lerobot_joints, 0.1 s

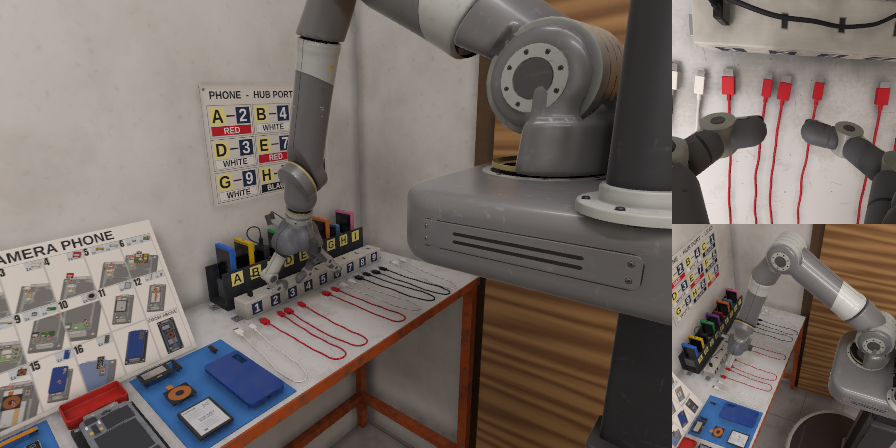R joints 3 52 -1 111 -6 2 92, 619 -36 864, 27 -3 -96, 0 -100 3, 28, tips 0 -26 158, 30 125 157, 0 24 160, -30 125 157. Torso joints 901. Base. Camera -108 535 1267, 68 -68 -27, -72 -70 -4
{"j1.pos": 2.5, "j2.pos": 52.0, "j3.pos": -0.9, "j4.pos": 110.6, "j5.pos": -6.0, "j6.pos": 1.6, "j7.pos": 92.1, "grip.pos": 18, "thumb_x.pos": 0.0, "thumb_y.pos": -26.5, "thumb_z.pos": 157.8, "index_x.pos": 30.3, "index_y.pos": 124.6, "index_z.pos": 157.0, "middle_x.pos": 0.0, "middle_y.pos": 24.4, "middle_z.pos": 160.0, "ring_x.pos": -30.3, "ring_y.pos": 125.2, "ring_z.pos": 156.5, "t1.pos": 900.8, "forward.pos": 0.0, "left.pos": 0.0, "turn_left.pos": 0.0}

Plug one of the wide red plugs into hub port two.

{"j1.pos": 2.5, "j2.pos": 51.7, "j3.pos": -0.9, "j4.pos": 111.2, "j5.pos": -5.9, "j6.pos": 1.4, "j7.pos": 92.2, "grip.pos": 18, "thumb_x.pos": 0.0, "thumb_y.pos": -26.5, "thumb_z.pos": 157.9, "index_x.pos": 30.3, "index_y.pos": 124.5, "index_z.pos": 157.1, "middle_x.pos": 0.0, "middle_y.pos": 24.0, "middle_z.pos": 159.9, "ring_x.pos": -30.3, "ring_y.pos": 125.0, "ring_z.pos": 156.8, "t1.pos": 900.9, "forward.pos": 0.2, "left.pos": 0.0, "turn_left.pos": 0.0}
